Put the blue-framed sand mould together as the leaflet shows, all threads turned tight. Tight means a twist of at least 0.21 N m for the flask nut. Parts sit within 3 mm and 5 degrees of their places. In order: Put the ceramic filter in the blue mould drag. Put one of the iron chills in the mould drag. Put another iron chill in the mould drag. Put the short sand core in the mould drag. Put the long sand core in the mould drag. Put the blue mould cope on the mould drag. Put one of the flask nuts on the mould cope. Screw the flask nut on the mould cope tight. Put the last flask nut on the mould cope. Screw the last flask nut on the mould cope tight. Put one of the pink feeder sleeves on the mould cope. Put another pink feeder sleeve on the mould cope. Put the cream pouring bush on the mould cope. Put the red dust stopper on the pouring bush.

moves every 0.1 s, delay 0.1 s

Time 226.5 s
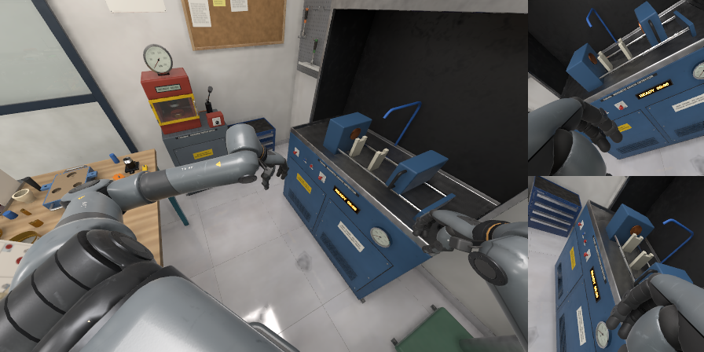C544 R603607303500600500525500597026t516526624i525568625m506568624r487540566e605602200 L509608356500600500430500429057t517489624i527416624m506416625r487460567e407580311 E529544

B563504564
B565504565
B567505566
B569505569
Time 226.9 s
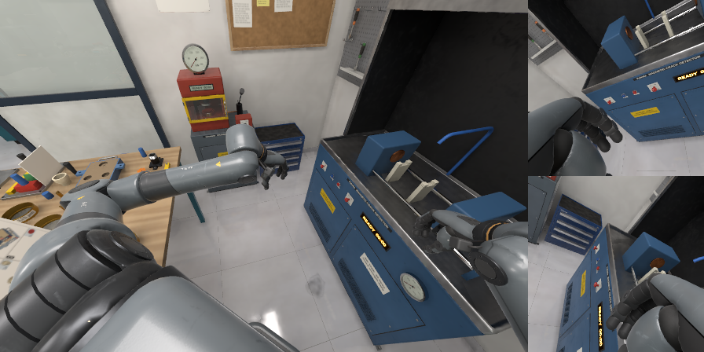C544 R603607303500600500525500597026t516526624i525568625m506568624r487540566e604602200 L509608356500600500430500429057t517489624i527416624m506416625r487460567e407580311 E529544

B570505570
B572505570
B573506573
B574506574
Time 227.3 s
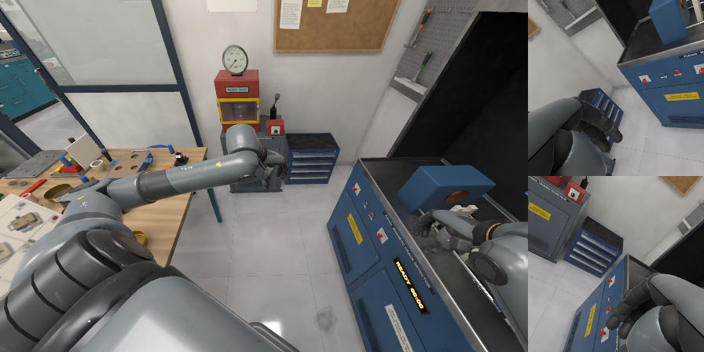C544 R603607303500600500525500597026t516526624i525568625m506568624r487540566e602602193 L509608356500600500430500429057t517489624i527416624m506416625r487460567e407580310 E529544

R498500501 L498500501 B575506574
B575506573
B575506574
B576506575
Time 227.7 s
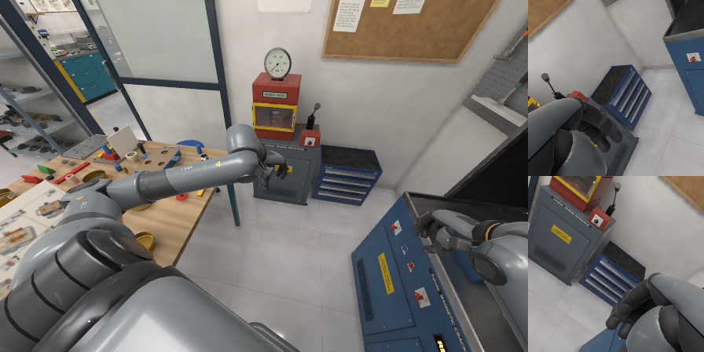C544 R603608303500600500525500597026t516526624i525568625m506568624r487540566e604602200 L509608356500600500430500429057t517489624i527416624m506416625r487460567e406580311 E529544

B576506574
B576506575
B574506574
B574506574
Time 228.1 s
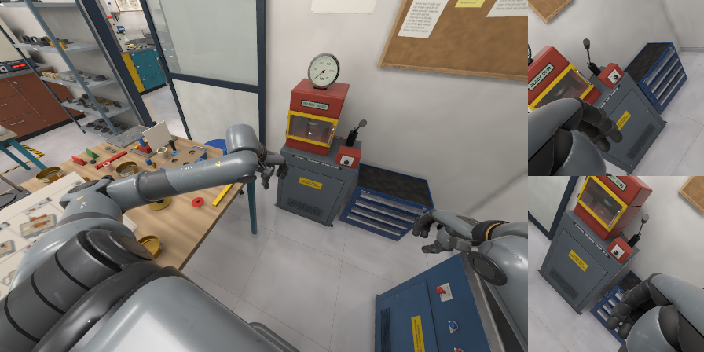C544 R602608302500600500525500597026t516526624i525568625m506568624r487540566e601602193 L509608356500600499430500429057t517489624i527416624m506416625r487460567e407579310 E529544

B573506572
B573506570
B572505569
B569505566
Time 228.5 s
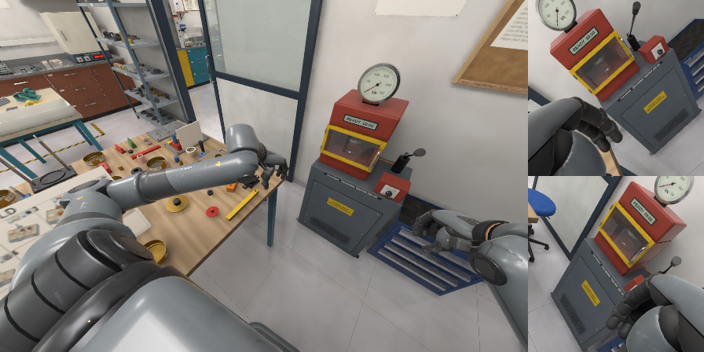C544 R603608302500600500525500597026t516526624i525568625m506568624r487540566e604602200 L509608356500600499430500429057t517489624i527416624m506416625r487460567e406579311 E529544

B568505565
B566505564
B565504561
B563504559
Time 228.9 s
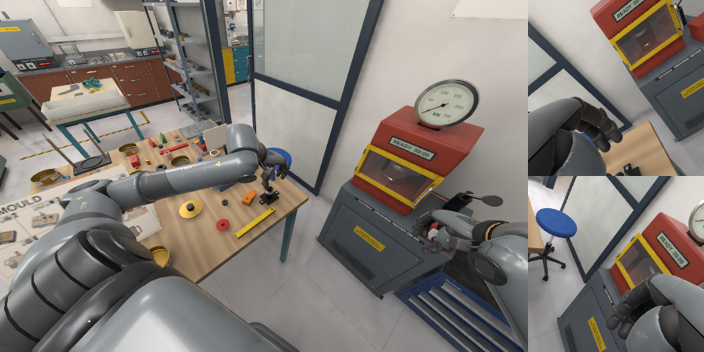C544 R603608303500600500525500597026t516526624i525568625m506568624r487540566e605602200 L509608356500600499430500429057t517489624i527416624m506416625r487460567e407580311 E529544

L500500500 B560503556
B558503554
B556503552
B553503550
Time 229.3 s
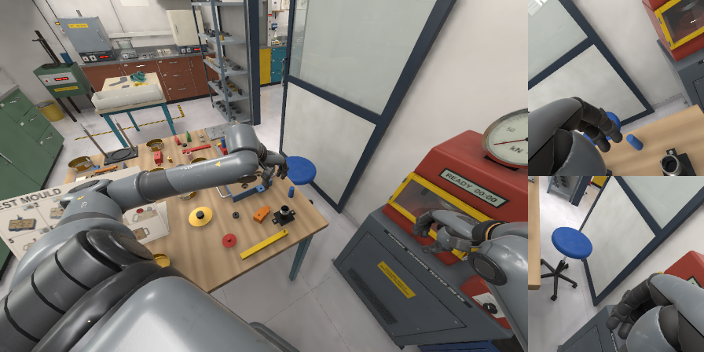C544 R603608302500600500525500597026t516526624i525568625m506568624r487540566e604602200 L509608355500600499430500429057t517489624i527416624m506416625r487460567e407580311 E529544

B549502546
R500499499 B547502543
R500499498 B544502541
B541501538
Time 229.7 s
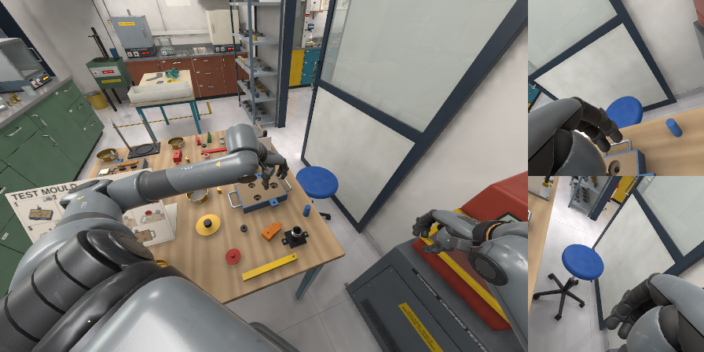C544 R603607302500600500525500597026t516526624i525568625m506568624r487540566e603602195 L509608355501600499430500429057t517489624i527416624m506416625r487460567e407580310 E529544

B537501533
B534501531
B531501529
L500499499 B527500524
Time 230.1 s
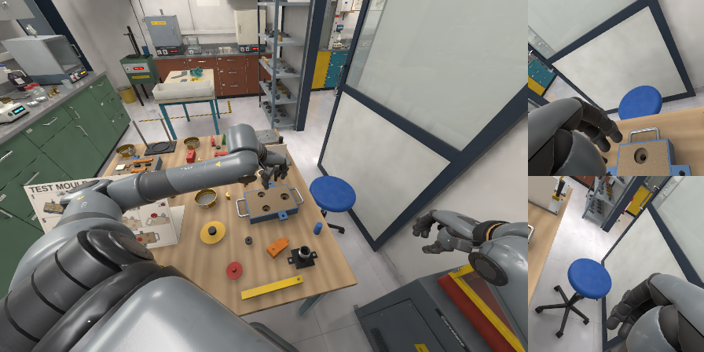C544 R603608302500600500525500597026t516526624i525568625m506568624r487540566e603602196 L509608355500600499430500429057t517489624i527416624m506416625r487460567e407580310 E529544

B524500520
B520500518
R501499498 B516500516
R500499498 L500500499 B512500513
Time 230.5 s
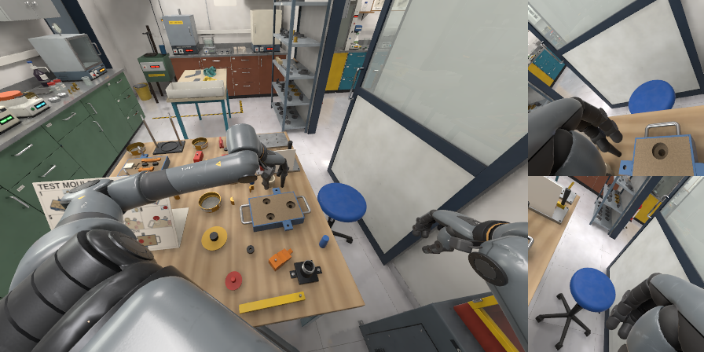C544 R603608302500600500525500597026t516526624i525568625m506568624r487540566e604602199 L509608355500600499430500429057t517489624i527416624m506416625r487460567e407580311 E529544

B509500510
B505500507
B502500506
B500500512
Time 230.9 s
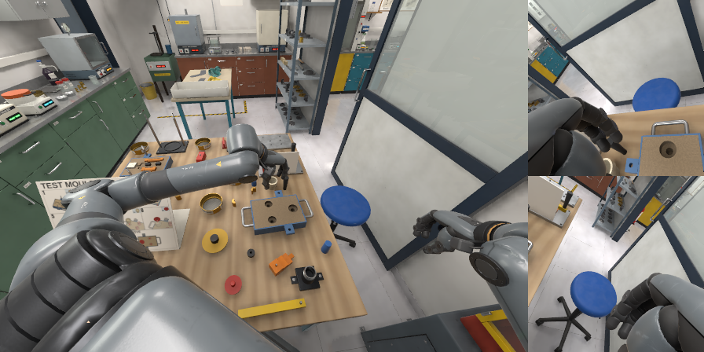C544 R603608302500600500525500597026t516526624i525568625m506568624r487540566e605602199 L509608355501600499430500429057t517489624i527416624m506416625r487460567e407580311 E529544

B500500524
B499500539
R498500502 L498500501 B500500551
L497500501 B500500560
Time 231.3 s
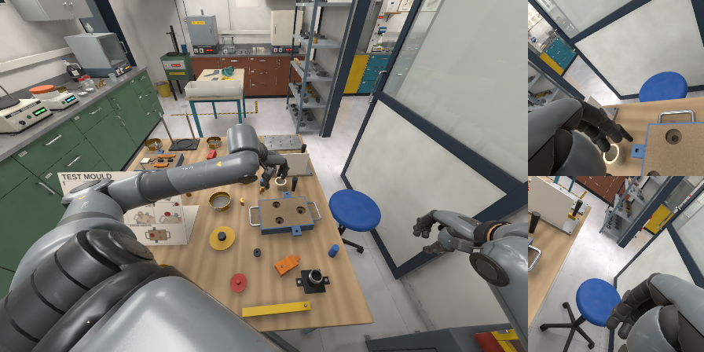C544 R603608302500600500525500597026t516526624i525568625m506568624r487540566e604602200 L509608356500600500430500429057t517489624i527416624m506416625r487460567e407580311 E529544

B500500566
B499500571
B500500575
R499499500 L499500499 B500500577
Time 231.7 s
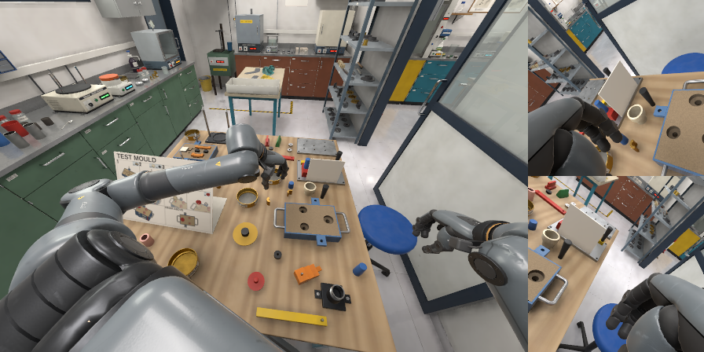C544 R603608302500600500525500597026t516526624i525568625m506568624r487540566e605602200 L509608356500600499430500429057t517489624i527416624m506416625r487460567e407580311 E529544

L499500500 B500500575
B499500571
R500500499 B499500564
B500500555
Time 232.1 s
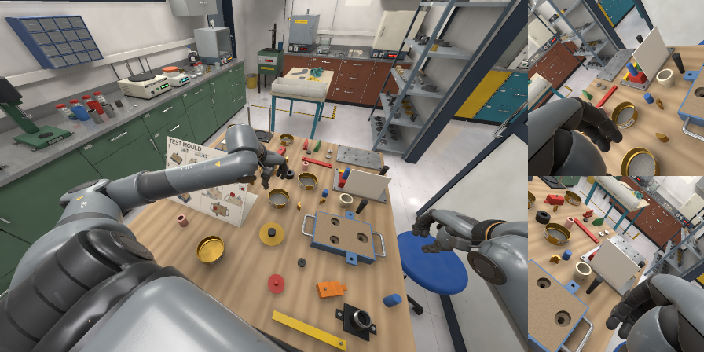C544 R603607302500600500525500597026t516526624i525568625m506568624r487540566e605602199 L509608355501600499430500429057t517489624i527416624m506416625r487460567e407579310 E529544

B500500545
R502500499 L502500500 B500500533
B499500520
hold
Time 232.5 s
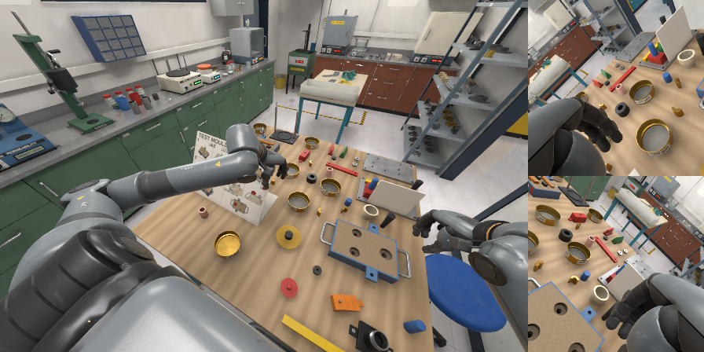C544 R603607302500600500525500597026t516526624i525568625m506568624r487540566e605602199 L509608356501600499430500429057t517489624i527416624m506416625r487460567e408580311 E529544

R501500498 L502500499
hold
hold
L499500500
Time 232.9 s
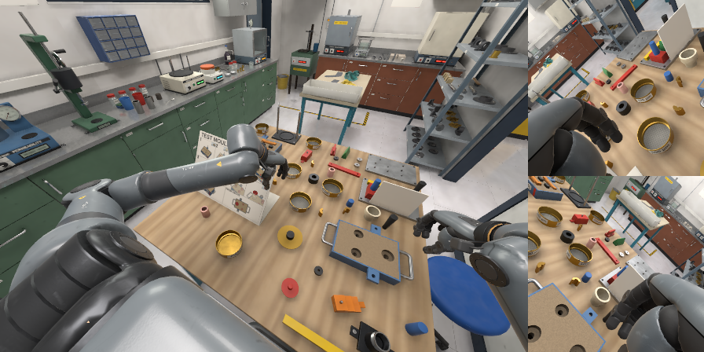C544 R603607302500600500525500597026t516526624i525568625m506568624r487540566e604602199 L510608356501600500430500429057t517489624i527416624m506416625r487460567e407580311 E529544

hold
hold
hold
hold
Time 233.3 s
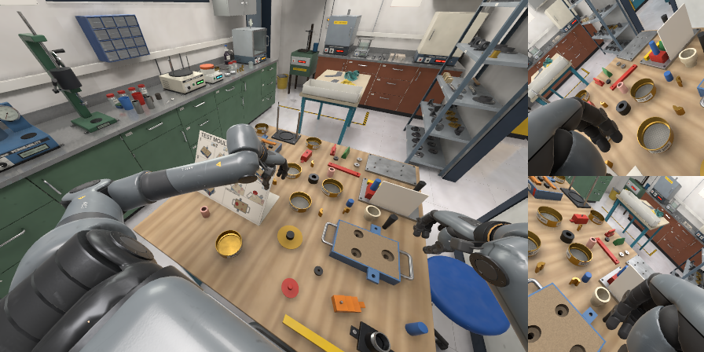C544 R603607302500600500525500597026t516526624i525568625m506568624r487540566e605602199 L509608355501600499430500429057t517489624i527416624m506416625r487460567e407580311 E529544

hold
E497500
E480503
E450508
E416514
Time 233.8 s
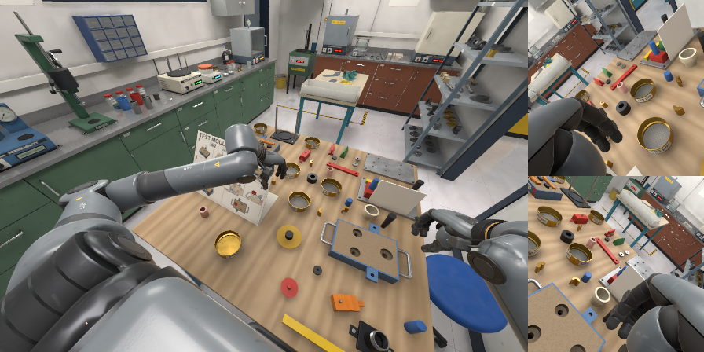C545 R600607306500600500521500598026t516526624i525568625m506568624r487540566e606602204 L504608356501600499433500426057t517489624i527416624m506416625r487460567e404580307 E527545

E389519
E376521
E381520
E402516
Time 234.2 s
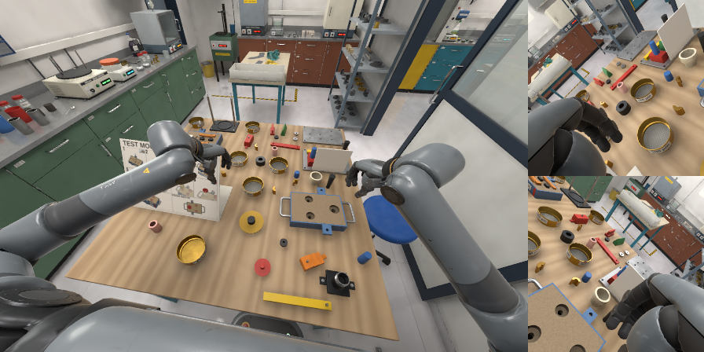C549 R555606344500600500475500597026t516526624i525568625m506568624r487540566e607601255 L448606345501600500473500404057t517489624i527416624m506416625r487460567e380578257 E500549

E437510
hold
hold
hold
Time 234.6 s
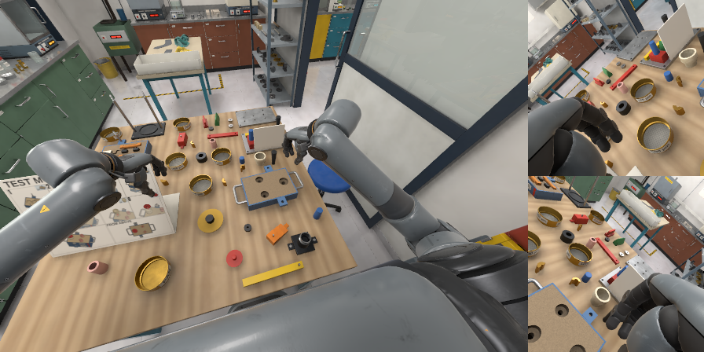C552 R523605355500600500449500586026t516526624i525568625m506568624r487540566e596600283 L419605327501600500500500400057t517489624i527416624m506416625r487460567e377577224 E484552

hold
hold
hold
R503504503500495501500t500501500 L507504503501505500500t500499500i500502500m500502500
R505510506501489501500 L514510507501510499500t500493500i499508500m500507500
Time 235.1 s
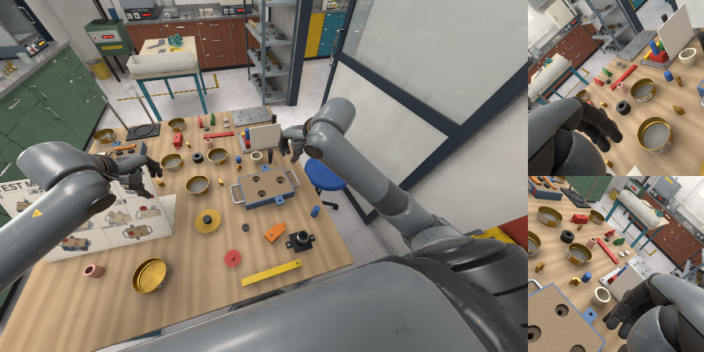C552 R522606356500600500446500584025t516526624i525568625m506568624r487540566e596600284 L419606327501600501498501400056t517489624i527417624m506416625r487460567e378578223 E484552

R508516509501483502500 L523516512502516499500t500488500i499512500m500512500
R511521513501477503500 L530521516502522498500t500489500i499512500m500512500
R513524515501474503500 L534524518503525498500t500490500i500505500m500507500
R514525516501472504500 L535525519503526498500t500497500i500504500m500505500
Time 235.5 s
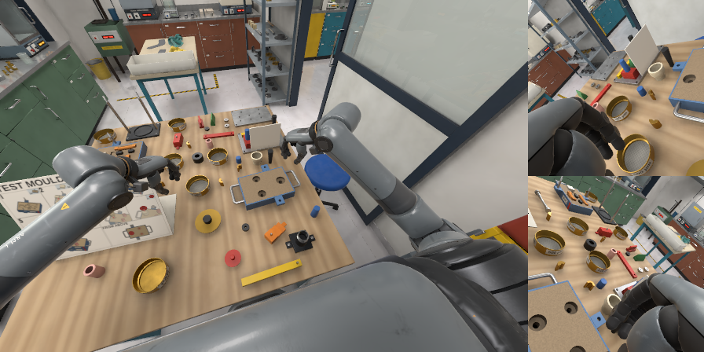C552 R526614361496600500422497563025t517526624i525568625m506568624r487540566e599599281 L431614333504600503468504405032t517477624i526429624m506429625r487460567e380582230 E484552

R514525516502472504500 L536526519503527498500t500497500i500503500m500503500
R513525516502472504500 L536526519504527498500t500498499i500502500m500503499
R513526515502472503500 L536526519504526497500t500498500i500501500m500501500
R513525516502471503500 L536526519503526497500t500497499i500501500m500502499
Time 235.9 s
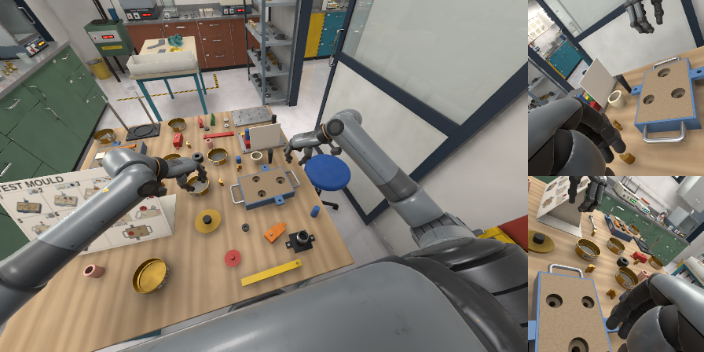C552 R532626368491600499404491525025t517526624i525568625m506568624r487540566e598596286 L447626341508600505434509425026t517474623i525432624m506433624r487460567e385587243 E484552

R513526516502471503500 L536526519503527498500t500493498i500503499m500503499r500500498
R512526516502472503500 L535526519503526498500t499500500i500501500m500500501r500500501
R512528515501473503500 L532527518503524498500m500499501r500500501
R512529514501475503500 L528527515503521498500r500500501
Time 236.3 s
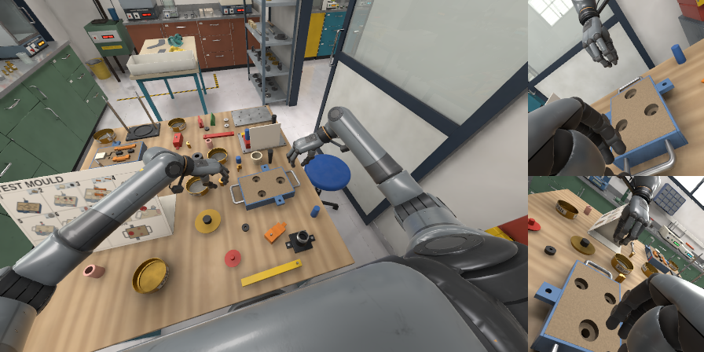C552 R537637374487599496402486483025t517526624i525568625m506568624r487540566e590593299 L462638349513599505411514457022t517472623i525433624m506433625r487460567e395590259 E484552

R507528509501484502500 L517525509502513499500
R503523503501493500500 L506521503501505500500t500501500
R501513499 L501512499
hold
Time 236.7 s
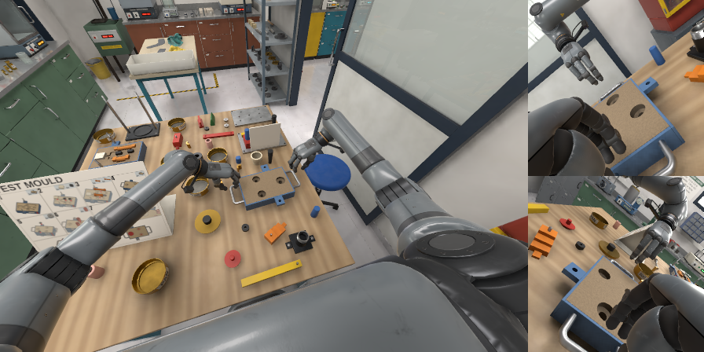C552 R539647376485599494407484468025t517526624i525568625m506568624r487540566e583592304 L468646352515599504406515468024t516474623i525433624m506433625r487460567e401593263 E484552

R501500500
hold
hold
R500500500
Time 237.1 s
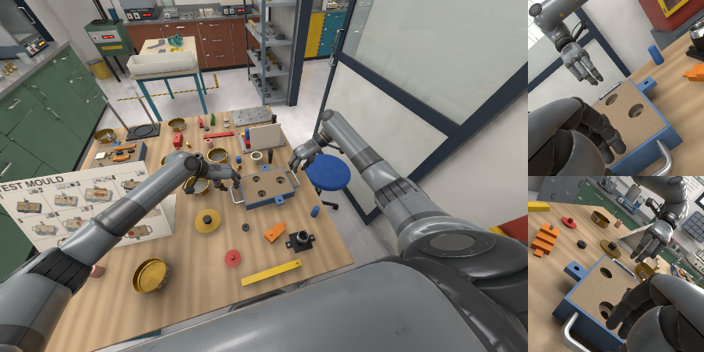C552 R539647377486599495406485468025t517526624i525568625m506568624r487540566e583592305 L467646352515599505407515468025t516474623i525433624m506433625r487460567e401593264 E484552

hold
R500503498 L499503499
R499511498 L499511498500501500500
R498518497500501500500 L500518497
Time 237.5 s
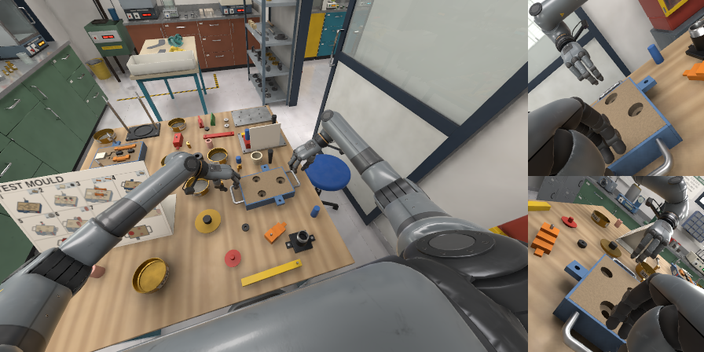C552 R539649376486599495406485468025t517526624i525568625m506568624r487540566e583593305 L467648352515599505406515468025t516474623i525433624m506433625r487460567e402594264 E484552

R499520497501501500500 L500521498501501500500
R499520497 L499520499501501500500
R499517498 L500517499
R500515500 L500515499
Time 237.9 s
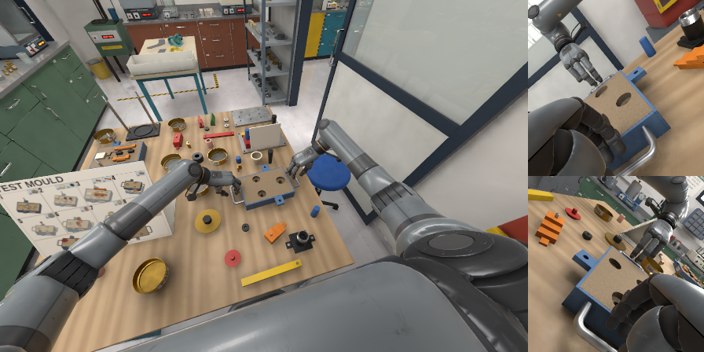C552 R539657375486599496406485469025t517526624i525568625m506568624r487540566e581595303 L467656351515599505406516470025t516474623i525433624m506433625r487460567e403596263 E484552

R500514500 L500514499
R499510500 L500510500
R500504500 L500505500
hold
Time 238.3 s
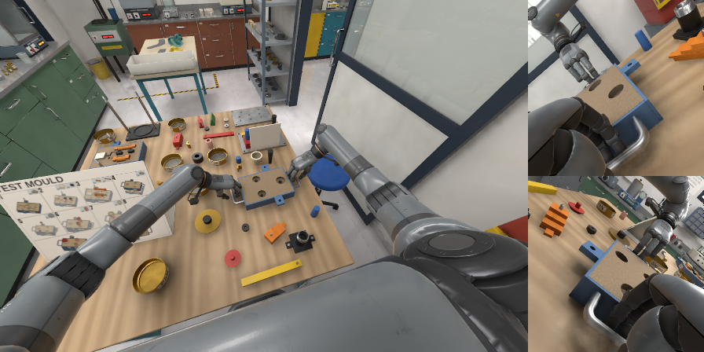C552 R539662375486599496406485469024t517526624i525568625m506567624r487540566e579596304 L467661351515599505406516470024t516474623i525433624m506433625r487460567e405597263 E484552

hold
Lm500499500
Rt500505500i499494500m500496501 Lt500495500i500504500m500505500
hold
Rt500505500i499494500m500495500 Li500505500m500505500
Rt500504500i499494500m500494500 Lt500496500i500505500m500505500
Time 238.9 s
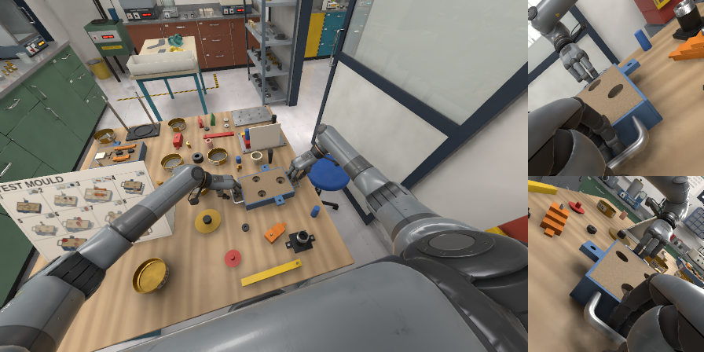C552 R539662375486599496406485469016t517530624i525563625m506564625r487540566e579596304 L467661351515599505406516470017t516470623i525436625m506437625r487460567e406597263 E484552

Rt500504500m500494500 Lt500496500i500505500m500501500
Rt500504500i500499499m500500499 Lt500496500i500499500
Rt500504500i500500499m500501499 Lt500496500i500499500
Rt500504500 Lt500496500
